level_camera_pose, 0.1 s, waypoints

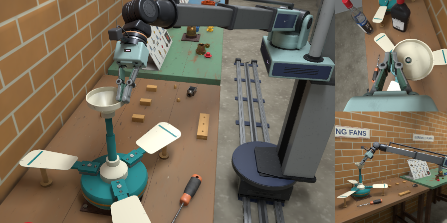R -100 375 646, -15 71 -69, -95 10 30, 2. Base. Camera 1601, 1 54 84, 100 -2 0
R475594412485571431405510530002 B500500500

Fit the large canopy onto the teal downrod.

R475594412486570430405511530000
